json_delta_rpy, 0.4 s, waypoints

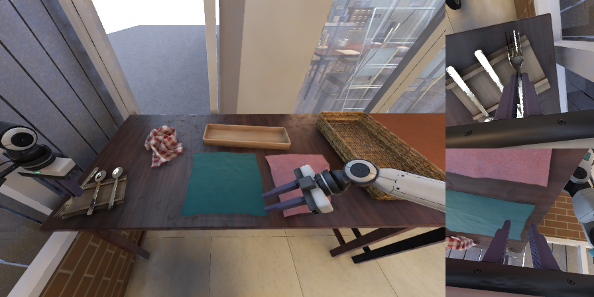R 378 -150 56, 1 75 -66, -100 2 0, 34. L 419 520 51, 0 10 -99, 5 99 10, 9. Base. Head 0 45. Camera 152 0 532, 71 0 -70, 0 -100 0

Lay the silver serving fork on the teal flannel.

{"right": {"position": {"x": 0.0, "y": -0.1, "z": -0.1}}, "left": {"position": {"x": 14.9, "y": -152.9, "z": 27.1}, "rotation": {"roll": -0.7, "pitch": 0.5, "yaw": -22.9}, "grip": 0.00}}
